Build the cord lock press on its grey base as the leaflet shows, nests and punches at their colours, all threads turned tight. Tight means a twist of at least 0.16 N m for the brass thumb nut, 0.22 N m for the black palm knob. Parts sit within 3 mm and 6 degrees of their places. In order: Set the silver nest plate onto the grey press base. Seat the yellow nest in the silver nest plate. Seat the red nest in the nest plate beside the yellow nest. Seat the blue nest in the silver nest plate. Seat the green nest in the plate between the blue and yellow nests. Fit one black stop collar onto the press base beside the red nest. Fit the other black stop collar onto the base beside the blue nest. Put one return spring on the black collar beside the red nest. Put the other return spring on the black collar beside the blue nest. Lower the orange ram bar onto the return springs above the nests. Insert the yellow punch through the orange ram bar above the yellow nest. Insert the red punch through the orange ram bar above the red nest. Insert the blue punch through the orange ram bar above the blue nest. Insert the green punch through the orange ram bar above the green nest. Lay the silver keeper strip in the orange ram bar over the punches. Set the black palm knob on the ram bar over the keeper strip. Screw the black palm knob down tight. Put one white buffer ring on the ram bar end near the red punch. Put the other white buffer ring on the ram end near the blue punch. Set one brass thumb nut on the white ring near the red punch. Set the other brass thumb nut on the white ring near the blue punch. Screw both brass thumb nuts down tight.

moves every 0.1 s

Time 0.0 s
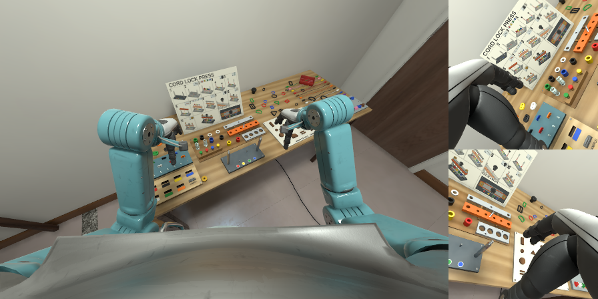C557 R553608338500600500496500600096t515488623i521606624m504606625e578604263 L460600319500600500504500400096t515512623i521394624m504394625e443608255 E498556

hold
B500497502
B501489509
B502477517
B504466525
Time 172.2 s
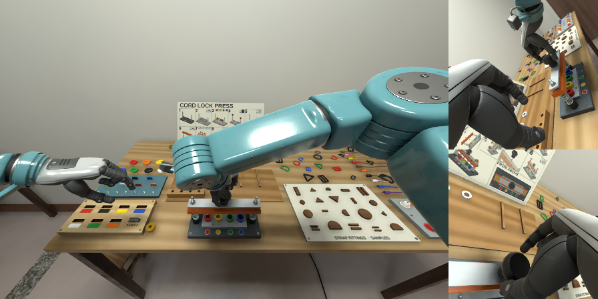C536 R500587317500600501547499588033t515513624i514578625m507544568e556521296 L436575308534593515416537461025t515481625i516426626m506456574e364543231 E500535

R499500501499444500500m500500505
R499500501499444500500t500502500m500499505e550501495
R499500500500445500500
R499500500500445501500e547509491
R499500500500448501500
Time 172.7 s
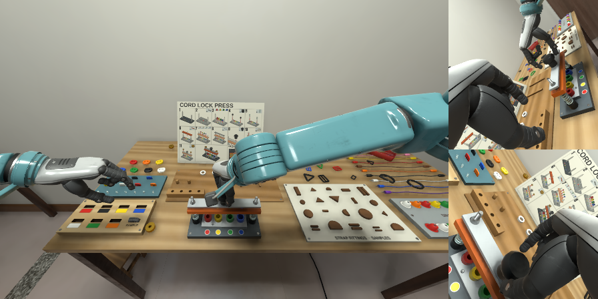C536 R499587317500600500458500591031t515515624i515578625m507543574e581521293 L436574308534593515416537461025t515481625i516426626m506456574e364543231 E500535

R500500500499452500500e529504491
R500501501499456500500e517499493
R499500502500460501500
R498499501500462501500
R499500500500461500500
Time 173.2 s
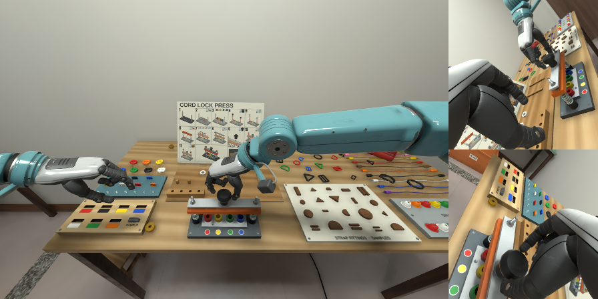C536 R499587317500600500404500528030t515515624i515578625m507543574e590525291 L436574308534593515416537461025t515481625i516426626m506456574e364543231 E500535

R499500500500459500500
R499501499500456500500
R500501499500451500500e474526513
R500500498500447500500
R499500498501444500500e453511513
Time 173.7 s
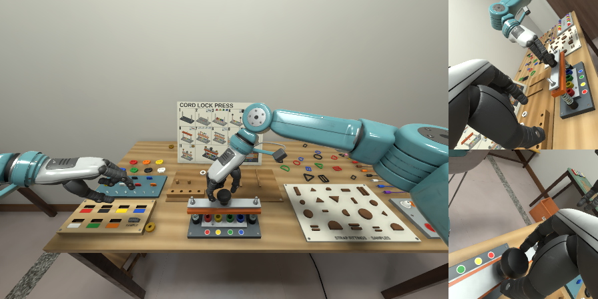C536 R499587316500600499417500444030t515515624i515578625m507543574e580540297 L436575308534593515416537461025t515481625i516426626m506456574e364543231 E500535

R500501498501444500500
R500500499501444500500
R501500499500447499500e445498502
R500500499500466499500
R500500500501487499500
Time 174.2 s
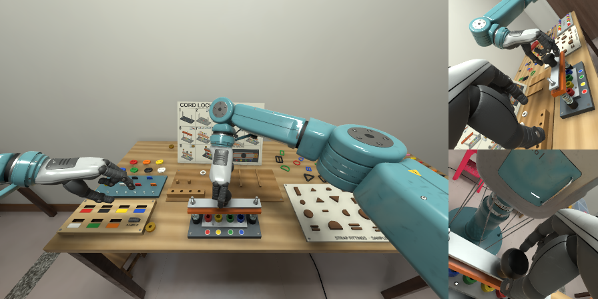C536 R499587315499600499483498401030t515515624i515578625m507543574e556541299 L436575308534593515416537461025t515481625i516426626m506456574e364543231 E500535

hold
hold
R500500500501503499500t500503500i500497500
R500500500501506499500t500508500i500492500
R500500500500510500500t500501500i500498500
